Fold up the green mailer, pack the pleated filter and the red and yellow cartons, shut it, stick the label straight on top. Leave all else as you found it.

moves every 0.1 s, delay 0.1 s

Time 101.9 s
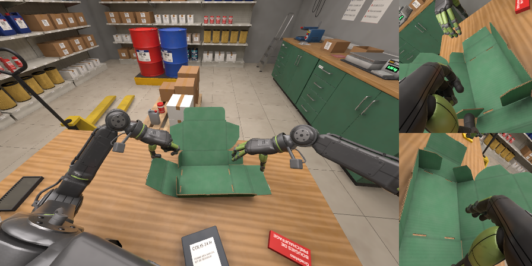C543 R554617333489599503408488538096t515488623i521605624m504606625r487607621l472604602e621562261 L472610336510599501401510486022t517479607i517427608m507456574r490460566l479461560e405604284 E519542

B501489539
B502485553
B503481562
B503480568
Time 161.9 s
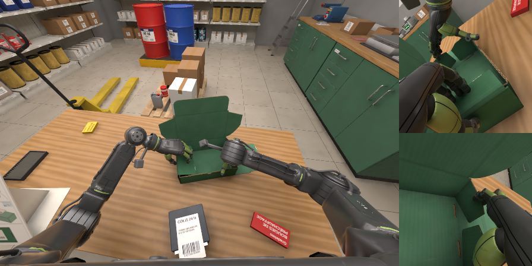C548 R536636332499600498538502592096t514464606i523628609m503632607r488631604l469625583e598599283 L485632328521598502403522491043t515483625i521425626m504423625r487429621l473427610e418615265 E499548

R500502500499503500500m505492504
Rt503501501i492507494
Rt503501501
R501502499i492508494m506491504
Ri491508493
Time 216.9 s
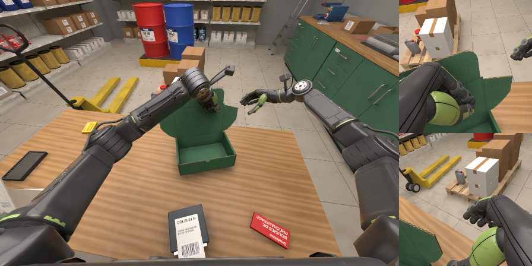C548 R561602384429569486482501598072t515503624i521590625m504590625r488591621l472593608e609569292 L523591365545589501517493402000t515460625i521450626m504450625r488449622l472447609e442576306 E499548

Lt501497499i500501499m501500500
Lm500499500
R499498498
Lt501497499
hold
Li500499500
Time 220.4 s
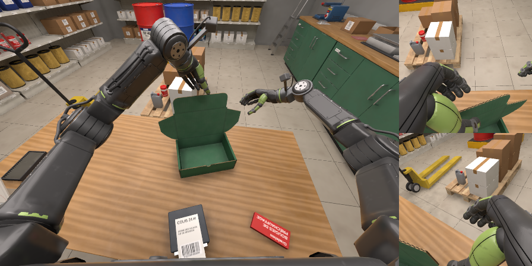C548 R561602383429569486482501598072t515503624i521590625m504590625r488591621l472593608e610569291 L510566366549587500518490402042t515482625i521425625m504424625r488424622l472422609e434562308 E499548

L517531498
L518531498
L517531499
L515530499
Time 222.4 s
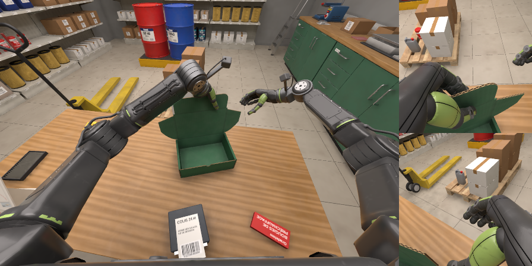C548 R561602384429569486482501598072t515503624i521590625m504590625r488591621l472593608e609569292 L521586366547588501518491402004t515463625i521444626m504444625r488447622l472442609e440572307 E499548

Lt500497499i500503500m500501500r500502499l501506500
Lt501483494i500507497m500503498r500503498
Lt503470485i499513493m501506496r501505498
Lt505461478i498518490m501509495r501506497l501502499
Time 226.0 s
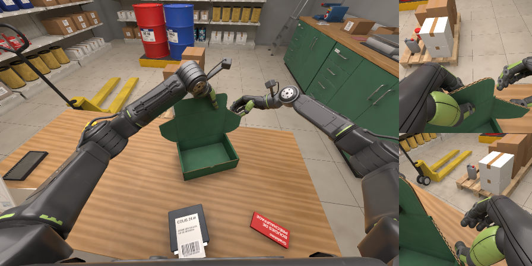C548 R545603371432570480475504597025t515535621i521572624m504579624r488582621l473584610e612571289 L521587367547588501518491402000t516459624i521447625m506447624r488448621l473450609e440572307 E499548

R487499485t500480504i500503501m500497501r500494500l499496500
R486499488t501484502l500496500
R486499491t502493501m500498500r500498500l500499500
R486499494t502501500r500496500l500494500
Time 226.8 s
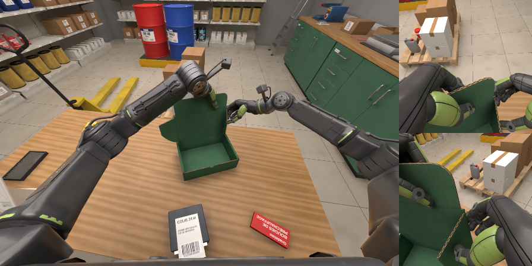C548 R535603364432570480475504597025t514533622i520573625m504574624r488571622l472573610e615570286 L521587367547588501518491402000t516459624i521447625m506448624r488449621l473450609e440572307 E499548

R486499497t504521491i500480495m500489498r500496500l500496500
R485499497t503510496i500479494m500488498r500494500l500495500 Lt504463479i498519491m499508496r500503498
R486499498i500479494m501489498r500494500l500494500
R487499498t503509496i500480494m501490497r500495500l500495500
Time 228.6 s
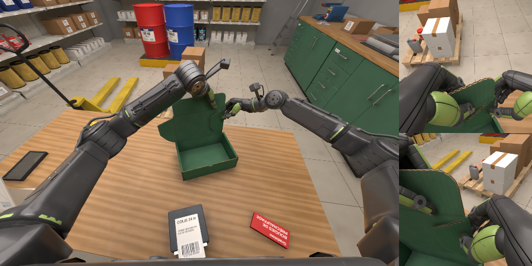C548 R531603367431570481477503597000t515547619i520561624m504562624r487558621l472562610e612570289 L519587367546589501518492402000t516459624i523447625m504447625r488448621l473450609e439572307 E499548

R496499490500508500500 L498500494500508499500i496520490m501509495l500501500
R495500488499510500500 L497500493500511499500
R494500487499512499500 L497500493500513499500
R494500487500512499500 L497500494500513499500
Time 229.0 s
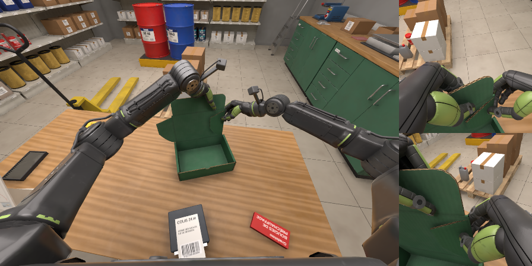C548 R530603364430570490490504599000t515548619i521561624m503562624r487559621l472560610e615568286 L519587365546589495505492400000t516458624i522446626m505448624r488449620l473451609e436573306 E499548

R494500488500511500500e505496496 L497500494500512500500
R494499490500510501500 L497500495500510500500
R494499492500507500500 L498500496499507499500i498521489r500501500
R495499494499504500500 L498500497499505499500
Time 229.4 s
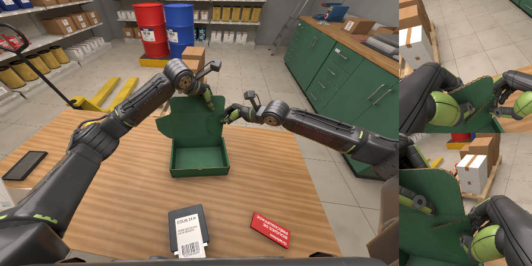C548 R529602360429570502506503600000t515548619i521561625m503562624r487559621l472560610e618566283 L517586363545589488490492401000t516459624i522446626m505448624r488449620l473451609e434573306 E499548

R496499497499502500500
L499500498500501500500
hold
R498499499500500500500
Rt503519490i499481492m501490496r501496499
hold
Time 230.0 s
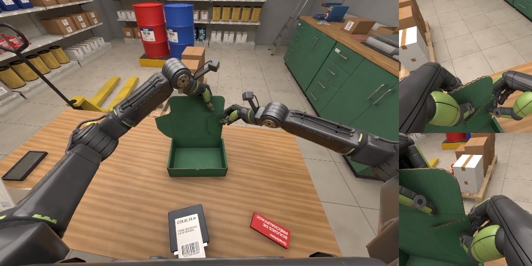C548 R528603359429570504509504600000t515548619i521561625m503562624r487559621l472560610e618567283 L517586363545588486486492401000t516458624i520446625m505448624r488449621l473451609e433573306 E499548

R497499499499499500500
R492500502496495500500t502517491i499482493m501491496
R487501504494491501500t501514494i499485495m500492497
R488500500496492501500t501508497i499488496m500494498r500497499
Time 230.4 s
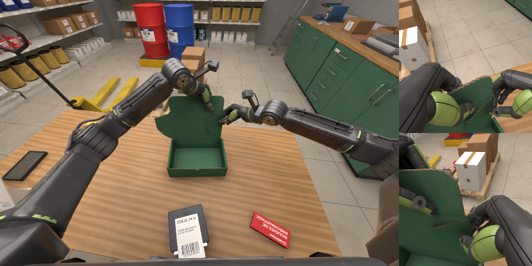C548 R527603360429570498505507600000t515547619i521560625m504562625r488558621l472560610e618566284 L516587363544589487487492401000t515458624i520446625m505447624r488449621l473451609e433573306 E499548

R493500494t500505499i500492498m500496499r500498499
R497500489t501502499i500497499m501499499r500499500
R500500487t501500500i501500500m501501500r500502500l500501500
R504500488t500497499i500502499m500503499r500503500l500503500
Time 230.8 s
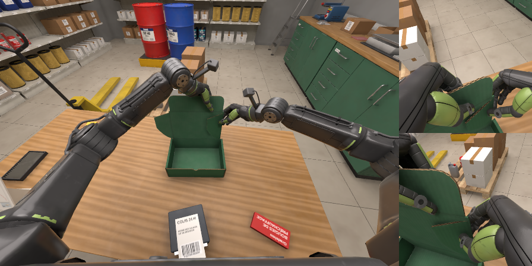C548 R528602358429570494500509600001t515547620i521563625m504563625r487559621l472560610e618565285 L517586363544588486486491401000t515459624i520447625m505448624r488449621l473451609e433573305 E499548

R508499490t500499500i500498499m500499500r500501500l500502500
R512498493t500498500i500498499m500500499r500503500l500503500
R516499496t500489502i500503499m500505500r500510500l500509500 Lt503471486i500516493m500506497r500502499
R519499500t500480503i500506499m500508499r500510500l500509500 Lt500490496i500505498m500502499r500501500
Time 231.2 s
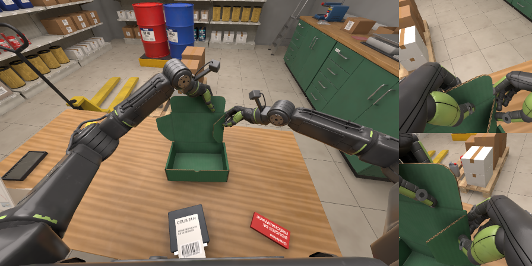C548 R532602355429570493499509600009t515543620i521568626m505567625r487562621l473563610e621564281 L518587362545588485485491401000t516459624i520446625m505448624r488449621l473451609e433573305 E499548

R521499502t500483504i500504499m500507500l500509500 Lt500501500i500499500m500499500r500499500l500499500
R532497500500499499500t500478503i500515500m500514500r500513500l500516500e511492486 Lt500503500i499497500m500497500r500496500l500497500
R543494496501498497500t500476501i500519500m500518500r500520500l499522498 Lt500505500i499496500m500495500r500494500l500495500
R540492487504494493500t500480500i500515500r500518500l500517498 Lt499518499i500482500m500483500r500484500l498480501
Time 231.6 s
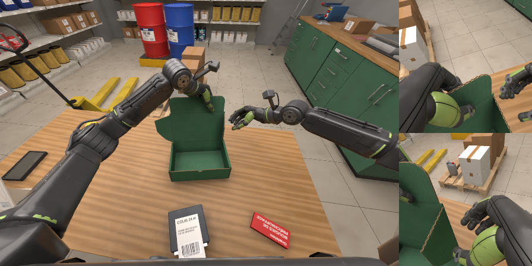C548 R541602355429570492499510600037t515523624i521576625m505576625r487573622l472576610e625562276 L517587363545588486486491401001t516461624i520444625m504446625r488448621l473450609e433573305 E499548

R528494476506490489500t500488500 L498495499t499529500i501473500m500478501r500473501l499474502
R518495472507489487500 L489480502t499527500i501476500m500475501r500476501l499474501e495488502
R514495472507489486500 L479464504t500516500l501481499e491477504
R514495472507489486500 L473456502501501501500i501496500m500491500r500491500l501489499
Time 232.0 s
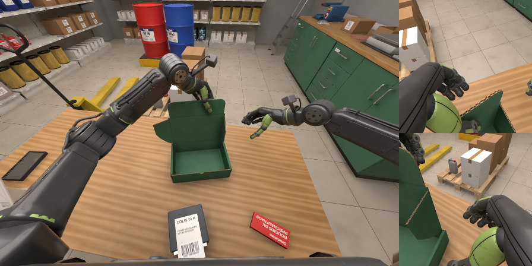C548 R556600346443582491486501599072t515503624i521591625m504591625r487591622l472593608e631559265 L514581364545588486486491401056t515489624i520417626m504420626r487420622l471421611e432572306 E499548

R513494472507489487500 L472459495501502502500t500501500l501494499
R513490472507489487500 L470471481502504503500
R512486472507488486500 L467482469504505504500
R510480473507488486500 L466490463504506506500
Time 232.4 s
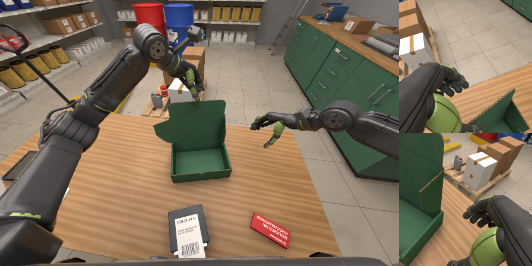C548 R563599335460591492472496596073t515503624i521591625m504591625r487591622l472593608e635555255 L504568361542590486484493402062t515492624i521415626m504415626r487414622l472413609e425563306 E499548

R508475474506489487500 L465493462504507506500t500505500i500494500m500494500r500495500l500495499
R507468477506489487500 L464496464504507506500t500510500i500489500m500489500r500490500l500491497
R506463478506489487500 L462500466504507507500l500492497
R506460478506489487500 L460503469504508507500t500506500
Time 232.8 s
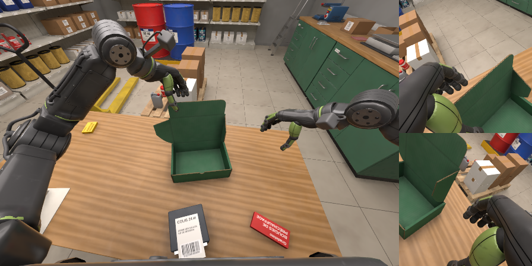C548 R568588325481598497455494589073t515503624i521591625m504591625r487591622l472593608e637551247 L489565346533594490475498403072t515496624i521409626m504409626r487409622l472407608e410564299 E499548

R505462478506490488500 L458506472504508507500
R502476486504494492500 L457507474504508507500
L456507474504508507500
R499498500 L457508475504508507500
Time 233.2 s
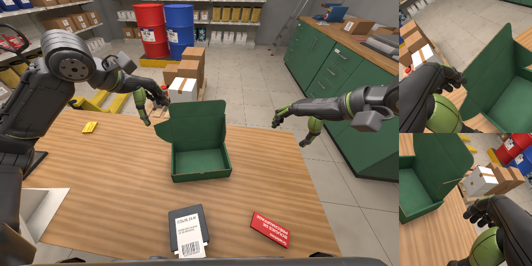C548 R571574317498600505442495582073t515503624i521591625m504591625r487591622l472593608e638549244 L469568332521598494463502407083t515502624i521404626m504404626r487404622l473405607e395565287 E499548

L457508475505508507500e466495454
L457508474505508507500
L457508474504507507500
L457508474504507507500
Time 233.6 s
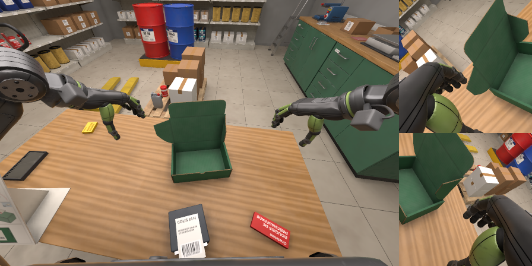C548 R571574317497600504442495582073t515503624i521591625m504591625r487591622l472593608e638549245 L449572322510600500452505412083t515502624i521404626m504404626r487404622l473405607e380564267 E499548

L461507476504507506500
L476504485503505504500
hold
L500499500
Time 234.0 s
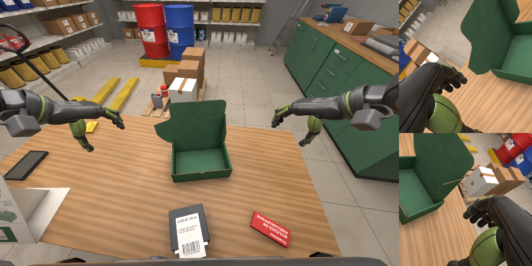C548 R571574318497600504442495582073t515503624i521591625m504591625r487591622l472593608e638549245 L436574315503600505445505417083t515502624i521404626m504404626r487404622l473405607e371554243 E499548

hold
hold
hold
hold
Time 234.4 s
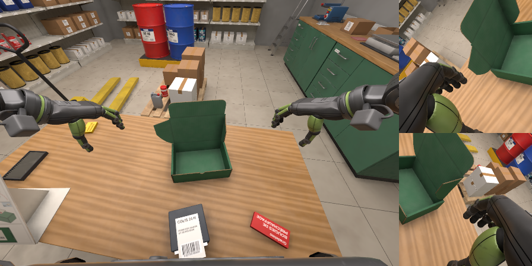C548 R571574317497600504442495582073t515503624i521591625m504591625r487591622l472593608e638549245 L436574314502600504445505417083t515502624i521404626m504404626r487404622l473405607e371554242 E499548

L500500499
hold
hold
hold
B500502500
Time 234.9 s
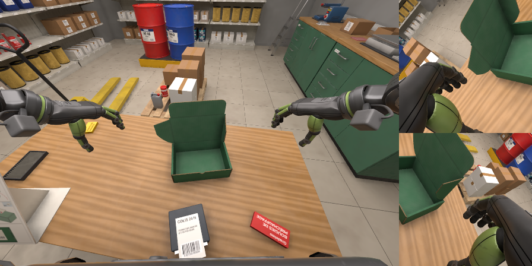C548 R571574317497600504442495582073t515503624i521591625m504591625r487591622l472593608e638549245 L436574315502600504445505417083t515502624i521404626m504404626r487404622l473405607e371554243 E499548

B500507499
B500515497
B501524496
B501532495
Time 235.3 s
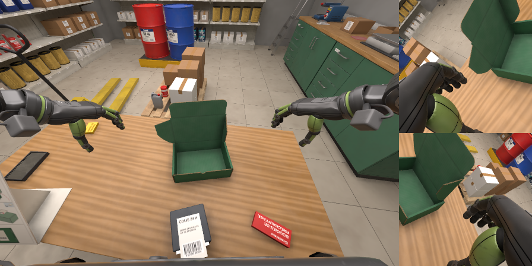C548 R571575317497600504442495582073t515503624i521591625m504591625r487591622l472593608e636549245 L436574315502600504445505417083t515502624i521404626m504404626r487404622l473405607e370554243 E499548

B501539495
B501545494
B501551492
B502555491
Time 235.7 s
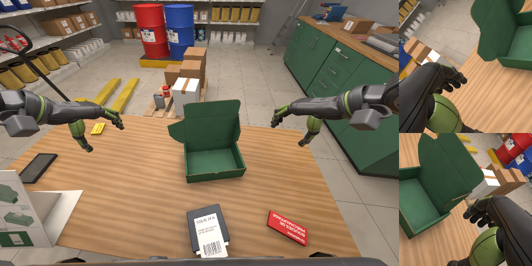C548 R570574317497600504442495582073t515503624i521591625m504591625r487591622l472593608e637549246 L436574315502600504445505417083t515502624i521404626m504404626r487404622l473405607e370554242 E499548

L500499499 B502559491
B502561491
B502564491
B502564490
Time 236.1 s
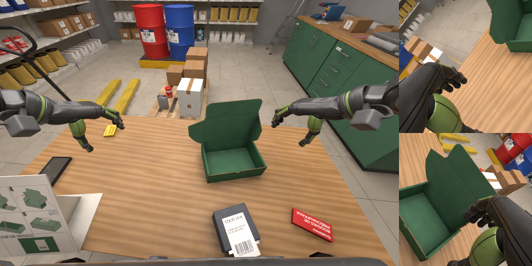C548 R571574317497600504442495582073t515503624i521591625m504591625r487591622l472593608e634549245 L436574315502600504445505417083t515502624i521404626m504404626r487404622l473405607e367554243 E499548

B502564490
B502562491
B502560491
B501556491
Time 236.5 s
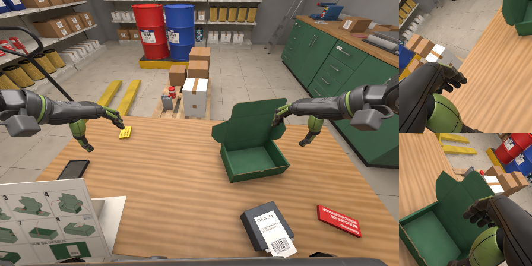C548 R571574317497600504442495582073t515503624i521591625m504591625r487591622l472593608e638549245 L436574315503600504445505417083t515502624i521404626m504404626r487404622l473405607e372554243 E499548

B501551492
B501545494
B501539494
B501532495
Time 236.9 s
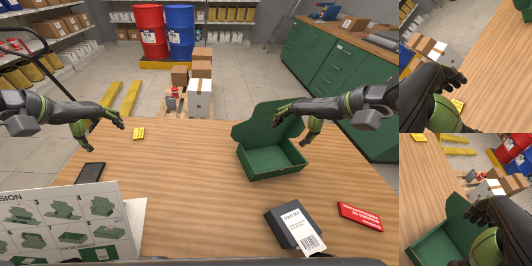C548 R571574317498600504442495582073t515503624i521591625m504591625r487591622l472593608e637549245 L436575315503600504445505417083t515502624i521404626m504404626r487404622l473405607e370554243 E499548

B501524496
B501517498
B500508499
B500505502
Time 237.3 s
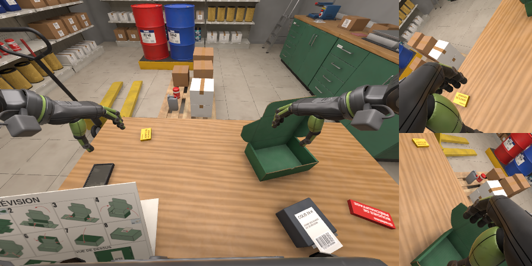C548 R572574317498600504442495582073t515503624i521591625m504591625r487591622l472593608e638549245 L437574315503600504445505417083t515502624i521404626m504404626r487404622l473405607e372554243 E499548

B502510506
B504520512
B506530519
B507539524
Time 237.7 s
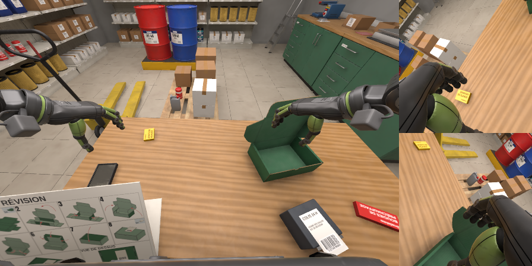C548 R570575318497600504443495582073t515503624i521591625m504591625r487591622l472593608e635549246 L436574315502600505445505417083t515502624i521404626m504404626r487404622l473405607e368554243 E499548

R494498500500499499500 B509547529
B510553532
B510557536
L501499499500500500500 B510560538
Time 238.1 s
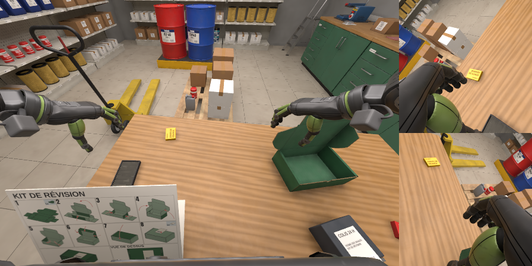C548 R570574317498600504442495581073t515503624i521591625m504591625r487591622l472593608e638549245 L436574315502600504445505417083t515502624i521404626m504404626r487404622l473405607e371554242 E499548

L500499498 B511561538
B511560537
R499499499 B510558536
B509554534
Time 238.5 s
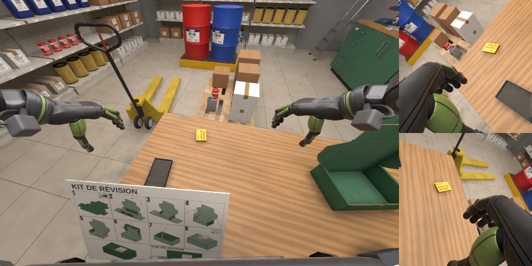C548 R571574317497600504442495581073t515503624i521591625m504591625r487591622l472593608e634549247 L436574315502600504445505417083t515502624i521404626m504404626r487404622l473405607e368554241 E499548

B509548530
B508542526
B506533520
B505523514
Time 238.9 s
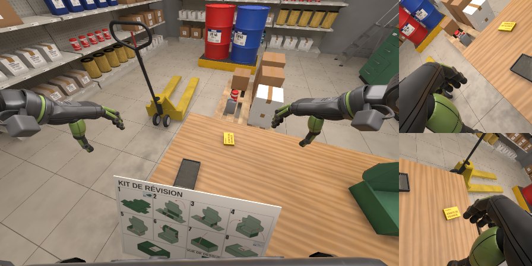C548 R571574317498600504442496581073t515503624i521591625m504591625r487591622l472593608e639549245 L437575314503600504445505417083t515502624i521404626m504404626r487404622l473405607e372554243 E499548

B503513508
hold
hold
hold
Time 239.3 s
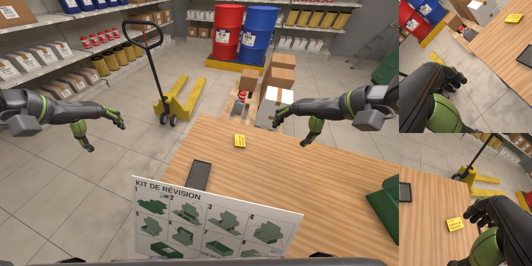C548 R572574317498600504442496581073t515503624i521591625m504591625r487591622l472593608e639549244 L437575314503600504445505417083t515502624i521404626m504404626r487404622l473405607e373555243 E499548

hold
hold
hold
hold
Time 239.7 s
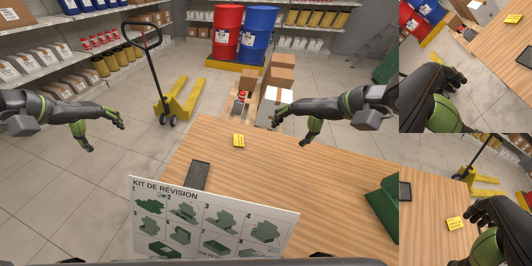C548 R571574317497600504442495581073t515503624i521591625m504591625r487591622l472593608e638549245 L436574315502600504445505416083t515502624i521404626m504404626r487404622l473405607e371554243 E499548

hold
hold
hold
Lt500507499i500491497m500496499r500498499
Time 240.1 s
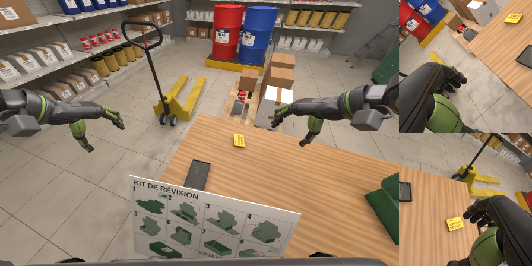C548 R571574317497600504442495581073t515503624i521591625m504591625r487591622l472593608e638549245 L436574315502600504445505416083t515502624i521404626m504404626r487404622l473405607e371554243 E499548

Lt499518495i500481492m500485495r500490497l499493497
Lt499527488i500472485m500477490r500478491l498484491
Lt502526484i500480488m500472485r500475488l498477483
Lt501517487i500485489r500477487l498479482
